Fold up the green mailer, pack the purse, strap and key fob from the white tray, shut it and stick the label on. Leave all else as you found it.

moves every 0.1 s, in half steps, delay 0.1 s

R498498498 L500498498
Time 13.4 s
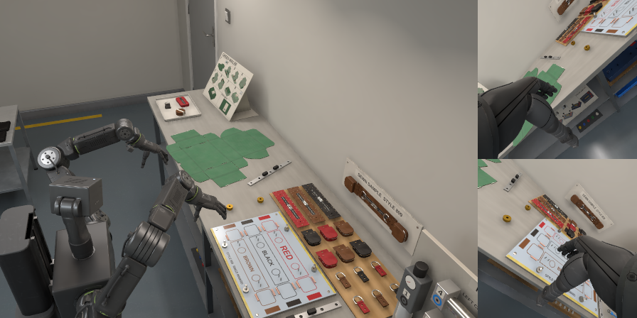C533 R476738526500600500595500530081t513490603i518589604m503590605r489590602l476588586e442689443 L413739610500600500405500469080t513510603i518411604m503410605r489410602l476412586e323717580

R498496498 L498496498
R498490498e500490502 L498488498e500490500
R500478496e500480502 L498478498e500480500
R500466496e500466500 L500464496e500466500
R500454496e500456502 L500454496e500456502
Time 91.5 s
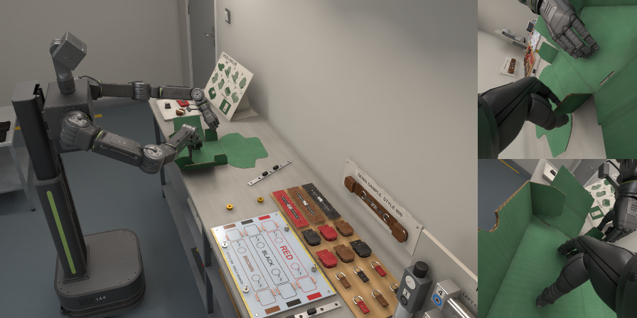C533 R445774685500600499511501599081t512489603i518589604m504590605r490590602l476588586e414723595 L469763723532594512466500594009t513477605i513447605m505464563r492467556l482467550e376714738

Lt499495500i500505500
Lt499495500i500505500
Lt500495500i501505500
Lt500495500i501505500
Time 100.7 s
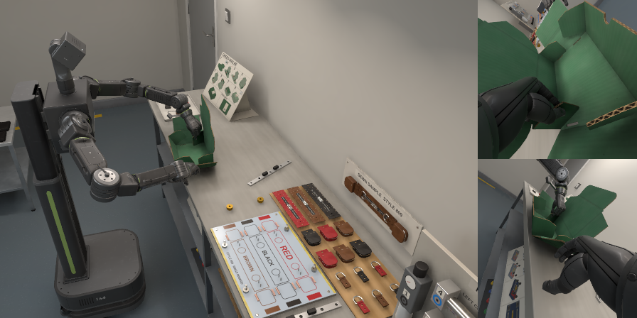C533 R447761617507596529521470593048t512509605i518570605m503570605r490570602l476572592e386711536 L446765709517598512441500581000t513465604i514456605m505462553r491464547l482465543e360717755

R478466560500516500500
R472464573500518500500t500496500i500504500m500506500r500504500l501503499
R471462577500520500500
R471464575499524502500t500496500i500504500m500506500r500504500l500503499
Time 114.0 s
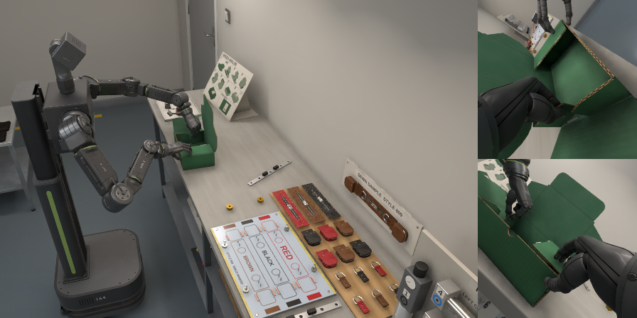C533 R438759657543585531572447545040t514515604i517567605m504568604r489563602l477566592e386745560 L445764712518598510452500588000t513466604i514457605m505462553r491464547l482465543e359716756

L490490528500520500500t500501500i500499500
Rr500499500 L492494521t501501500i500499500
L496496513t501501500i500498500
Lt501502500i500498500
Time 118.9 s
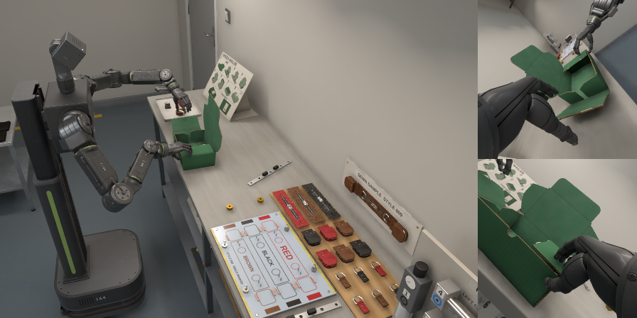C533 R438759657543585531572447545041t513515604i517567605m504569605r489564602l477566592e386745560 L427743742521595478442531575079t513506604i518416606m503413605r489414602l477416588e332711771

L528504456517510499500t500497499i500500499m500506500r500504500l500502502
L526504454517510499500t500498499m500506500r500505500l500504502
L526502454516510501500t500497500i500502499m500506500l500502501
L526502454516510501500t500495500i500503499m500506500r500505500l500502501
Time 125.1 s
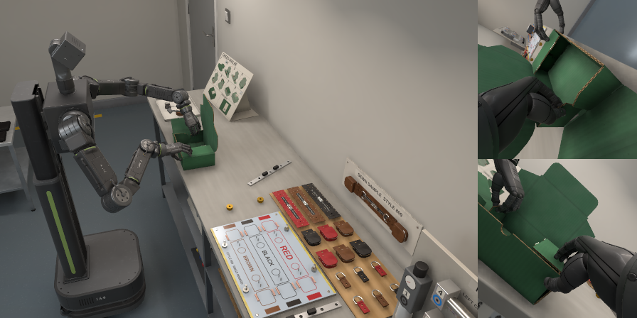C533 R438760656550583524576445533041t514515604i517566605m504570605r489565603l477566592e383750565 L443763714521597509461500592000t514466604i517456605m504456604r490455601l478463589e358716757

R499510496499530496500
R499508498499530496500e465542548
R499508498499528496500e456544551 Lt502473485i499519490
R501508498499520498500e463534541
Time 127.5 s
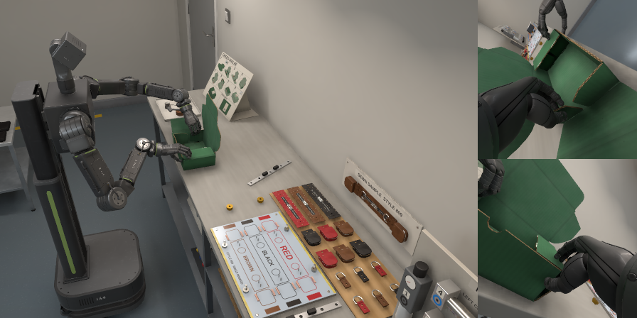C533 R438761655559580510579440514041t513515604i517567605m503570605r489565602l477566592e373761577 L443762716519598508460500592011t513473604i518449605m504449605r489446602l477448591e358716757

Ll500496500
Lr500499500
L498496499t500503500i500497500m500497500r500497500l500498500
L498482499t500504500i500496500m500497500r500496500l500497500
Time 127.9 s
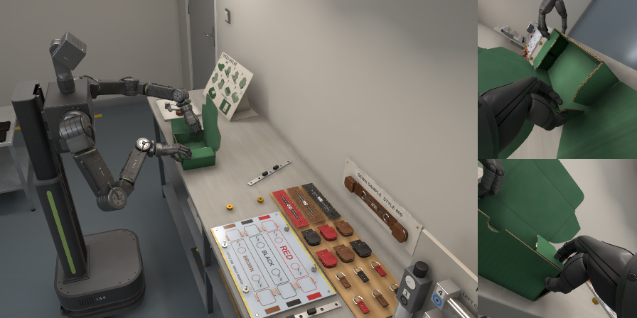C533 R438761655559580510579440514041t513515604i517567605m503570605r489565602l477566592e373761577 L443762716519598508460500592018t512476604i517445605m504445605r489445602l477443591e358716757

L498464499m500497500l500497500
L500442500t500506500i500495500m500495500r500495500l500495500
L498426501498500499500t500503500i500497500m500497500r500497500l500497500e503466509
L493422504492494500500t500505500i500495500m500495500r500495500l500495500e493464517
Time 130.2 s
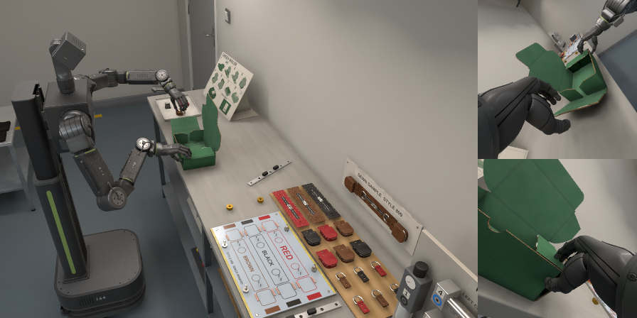C533 R438761655559580510579440514041t513515604i517567605m503570605r489565603l477566592e373761577 L423744746523594475438534570038t512486604i517435605m504435605r489435602l477433592e326711772

hold
hold
hold
L491522516
L484544533500498500500
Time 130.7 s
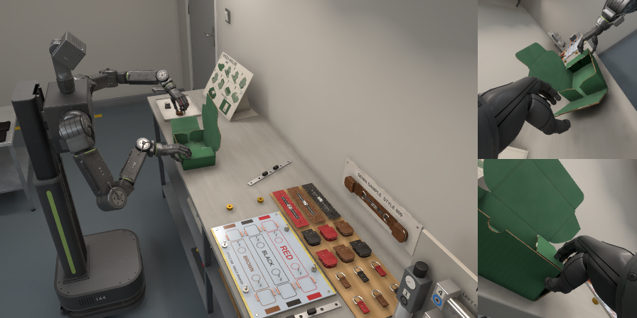C533 R438761655559580510579440514041t513515604i517567605m503570605r489565603l477566592e373761577 L423744746523594475438534570038t512486604i517435605m504435605r489435602l477433592e327711772

L483560535498498499500
L489564524496500499500t501501500m500499500r500499500
L495566509497500497500
L499566498495502494500
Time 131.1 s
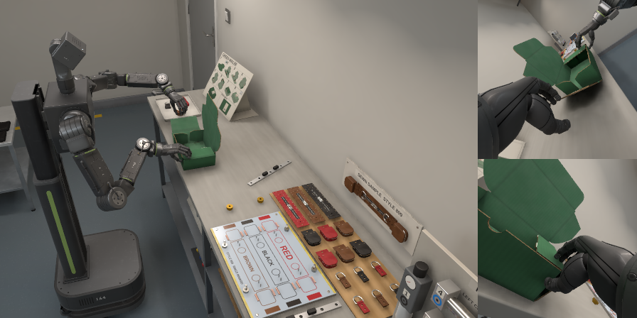C533 R438761655559580510579440514041t513515604i517567605m503570605r489565603l477566592e373761577 L421752751523594474438535570039t512486604i517435605m504435605r489434602l477433592e325713772

L500558494495502494500
L500546492i500499500l500499500
L503530490497502497500
L503514488497502497500t500501500r500499500
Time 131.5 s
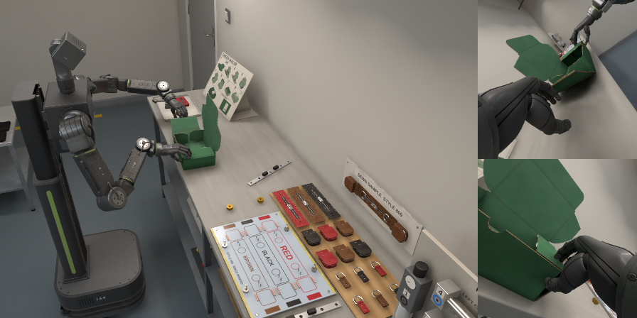C533 R438761655559580510579440514041t513515604i517567605m503570605r489565603l477566592e373761577 L421762751525592471439539569040t513487604i517435605m504434605r489434602l477433592e326719770

L505496483495502496500
L506482479495504494500t500502500i500498500m500498500r500498500l500498500
L510472467492508491500
L516468455486510490500t500503500i500497500m500497500r500498500l500497500e514504496
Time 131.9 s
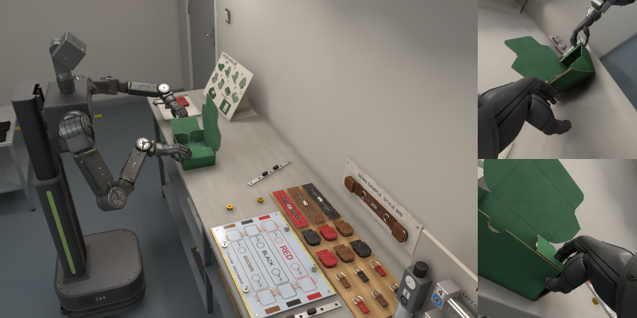C533 R438761655559580510579440514041t513515604i517567605m503570605r489565603l477566592e373761577 L422763748527591468441542569041t513488604i517434605m504434605r489433602l477431592e327720769

L523468438481514486500r500498500
L526470426478518483500t500503500i500498500m500497500r500498500l500498500
L531478417478520483500t500503500i500498500m500496500r500497500l500498500
L529486417479520486500
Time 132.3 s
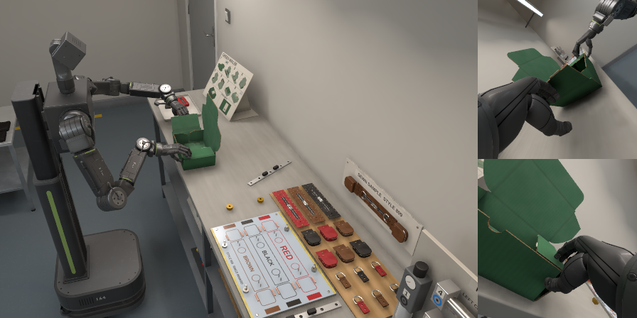C533 R438761655559580510579440514041t513515604i517567605m503570605r489565603l477566592e373761577 L425758740531586458449552569047t513490604i517431605m504431605r489431602l477428592e330722768

L523492438484514491500
L513496464491508495500
Lm499499501
hold
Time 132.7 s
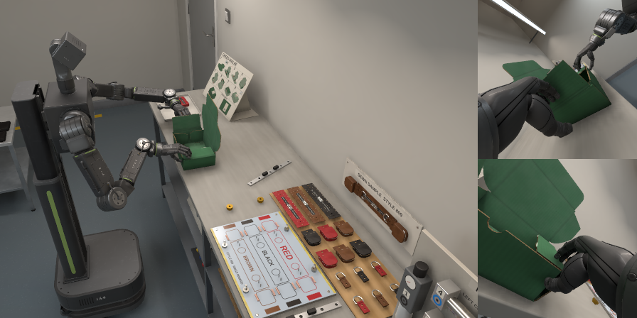C533 R438761655559580510579440514041t513515604i517567605m503570605r489565603l477566592e373761577 L429756729532579448459561568051t513492604i517430605m504428605r489428602l476427592e335727764

hold
hold
R501510498e493504504 L506498481502506501500i500499501l500499500
R501512498e486508506 L513498462502512501500t500501500i500498500r500499500
Re486508506 L520498447502516501500m501500499
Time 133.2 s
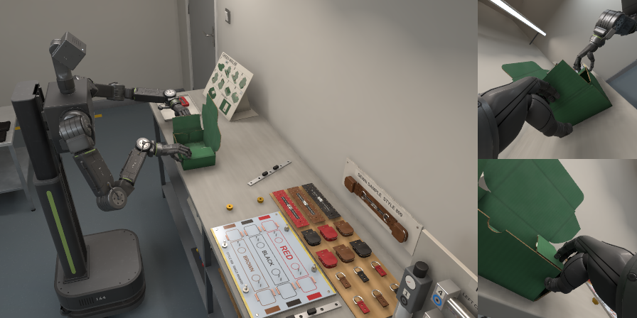C533 R438761655559580510579440514041t513515604i517567605m503570605r489565603l477566592e373761577 L429756728531579447460562568052t513493604i517429605m503427606r489428602l476427592e336727764

L523498442500516500500
Rr500498499 L523500442500516500500
L521502442500514500500
Rr500499500 L522504440502512501500e540502478
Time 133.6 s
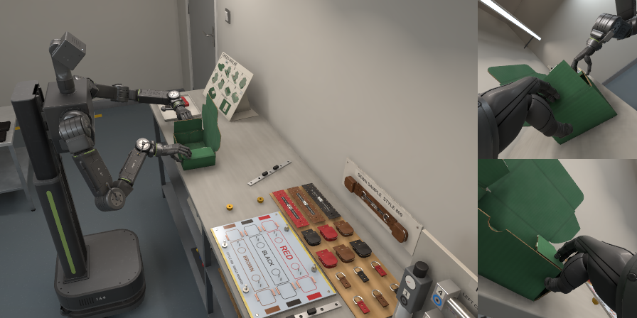C533 R438761655560580510578440514041t513515604i517567605m503570605r489565602l477566592e371762578 L433756720526579445466561571051t513493604i517431605m503428605r489428602l476426592e343728761

L523504438504510501500i501494501m500500501e537498480
L516504453i501493501
Li501495500
Li500499500
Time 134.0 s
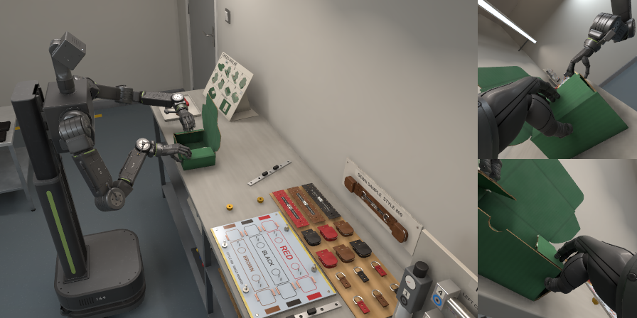C533 R438761655560580510578440514042t513515604i517568605m503570605r489565602l477566592e371762578 L436756711523580444470561574052t513493604i518428605m504428605r489428602l476426592e349728757

Li500501500m500499500
Li500502500
hold
L501502496510502503500t500499500i500502500r500501500l501501500
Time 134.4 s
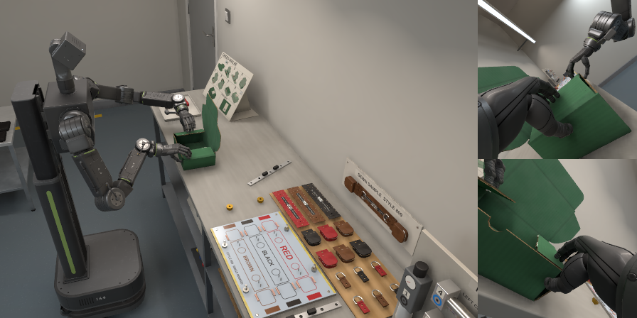C533 R438761655560580510578440514042t513515604i517568605m503570605r489565602l477566592e371762578 L436756710523580444470560574053t513493604i518427605m503429605r489428602l476426592e349728757

L502504492522502509500
L503508488535502515500m500501500l500501500
L504510487545502517500i500501500r500501500
L506512487549502519500t500498501m500502501l500501500
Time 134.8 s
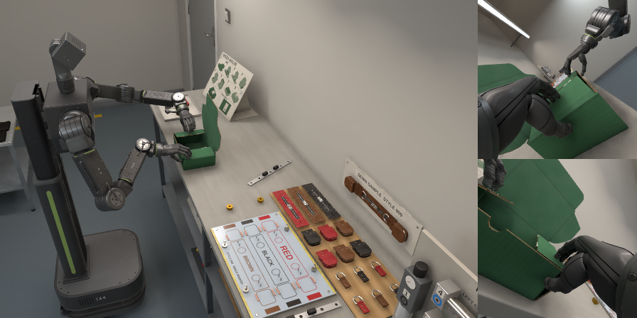C533 R438761655560580510578440514042t513515604i517568605m503570605r489565602l477566592e371762578 L436757709519585452469552580052t513493604i518429605m503428605r489428602l477427592e351726758

L505514489549502519500
L505518489547504518500t500497500i500501500r500504500l500504500
L504522493545504516500t500491500i500504500m500501500r500506500l500505500
L504526495540506514500t500490499
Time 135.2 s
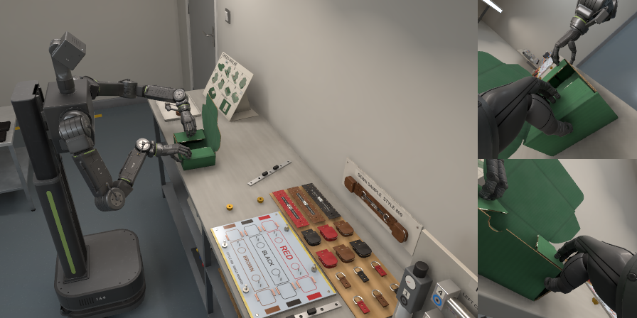C533 R438761655560580510578440514042t513515604i517568605m503570605r489565602l477566592e371762578 L437760708509597476466526590049t513492605i518429605m503430605r489430602l477429592e356719757

L502530499532506512500t500489499i500505500m500502500r500504500l500503500e532476484
L501532502524506509500t500492499m500502500r500503500l500503500
L499528504m500503500
L498522506510504503500t501492500i500503500m500503500r500503500l500503500
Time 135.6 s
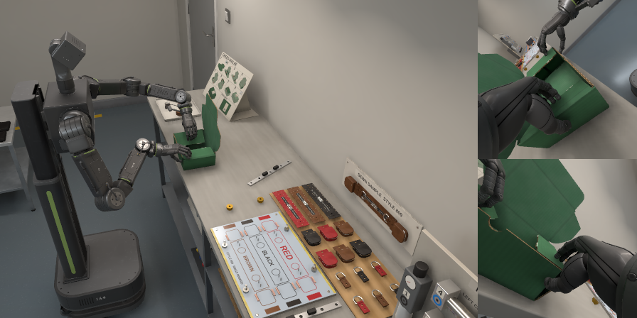C533 R438761655560580510578440514042t513515604i517568605m503570605r489565602l477566592e371762578 L437764709502600495468505595041t513487604i518434605m503432605r489435602l477434592e361715755

L498518506506502502500i500504500m500503500r500501500l500503500
L498514506i500505500m500503500r500502500l500503500
L496510505496500499500t500493499i500506499m500503500r500502500l500503500
L496506507492500498500t500492498i500506499m500504499l500503500
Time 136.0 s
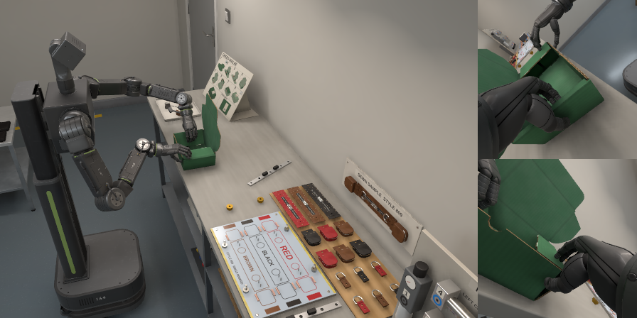C533 R438761655560580510578440514042t513515604i517568605m503570605r489565602l477566592e371762578 L436767710500600500469500595033t513482604i518437605m503435605r489437602l477437592e362715754

L495504509490500497500t500491498i500506499m500504499l500503500
L497506512488500497500t500491498i499507499m500504499r500502500
L498508514487500496500t501491499i499508499m500504500
L500508513487500494500t501491498i500509498m500504499r500502500l500502500
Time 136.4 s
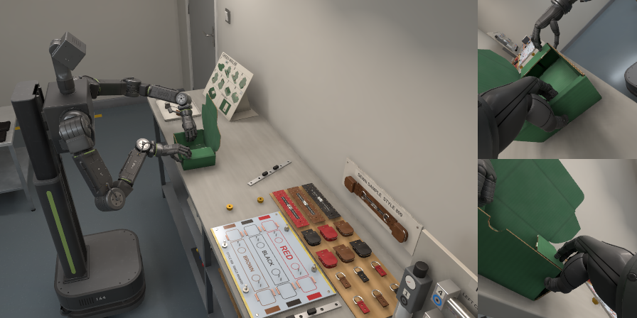C533 R438761655560580510578440514042t513515604i517568605m503570605r489565602l477566592e371762578 L436768711501600495469505595025t513477603i518440605m503439604r489439602l477441592e360716755

L500504508487500494500t501491498i500509498m500505499r500502499l500502500
L501500504490500497500t500491498i500510498m500506499r500502499l500503500
L499498502t500491497i499511497r500502500
Lt500489497i499512497m500506499
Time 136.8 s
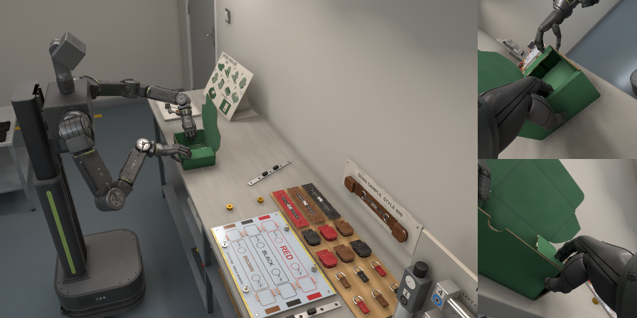C533 R438761655560580510578440514042t513515604i517568605m503570605r489565602l477566592e371762578 L436768713504599488469512594018t513472603i518442605m503441604r489441602l476443592e358718756

L499498502498500499500t501487496i499513496m500507498r501502500l500502500
Lt501486496i500514496r501503499
Lt501485495i500515496m500508498r500504499l501502500
Lt501483494r500503499
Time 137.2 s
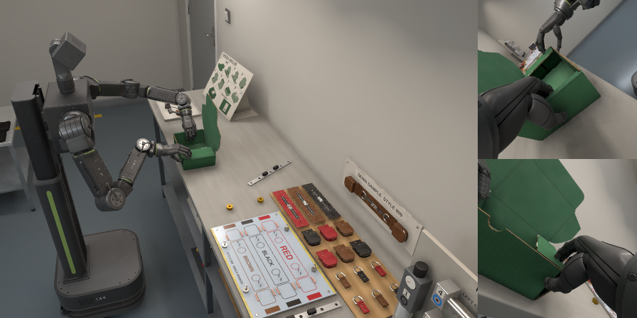C533 R438761655560580510578440514042t513515604i517568605m503570605r489565602l477566592e371762578 L436768713504599487470514594017t513472603i517443605m503442605r490442602l476444592e358719756

Lt501482493i499516495m501508497l501502500
Lt501480493i499516495m501509497
Lt502479492i499517494
Lt502478491i499517494m500509497r500503500l500502499
